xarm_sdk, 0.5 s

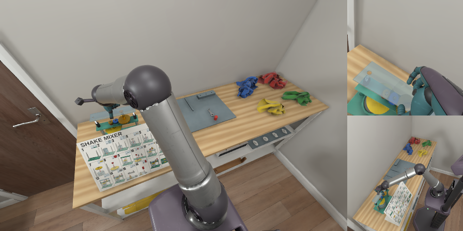R 628 247 250, -5 6 -100, 100 -8 -6, 32, tips 15 14 110, 16 77 108, 6 45 63, -10 43 56, -22 42 51. Base. Camera 15 126 833, 61 -25 -75, -37 -93 0
arm.set_servo_cartesian([628.4, 246.8, 249.9, -176.6, -3.2, 85.2])
arm.set_gripper_position(285)
arm.move_thumb(15.4, 13.8, 109.6)
arm.move_index(16.5, 77.5, 108.1)
arm.move_middle(6.0, 44.6, 63.1)
arm.move_ring(-9.8, 42.8, 56.4)
arm.move_little(-22.0, 41.7, 51.1)
base.move(0.0, 0.0, 0.0)

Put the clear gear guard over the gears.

arm.set_servo_cartesian([627.8, 246.5, 224.8, -177.1, -3.0, 85.2])
arm.set_gripper_position(152)
arm.move_thumb(16.4, 21.8, 107.6)
arm.move_index(17.3, 70.4, 106.1)
arm.move_middle(6.0, 45.1, 63.8)
arm.move_ring(-10.1, 42.6, 57.1)
arm.move_little(-21.7, 41.7, 51.0)
base.move(0.0, -0.1, 0.0)
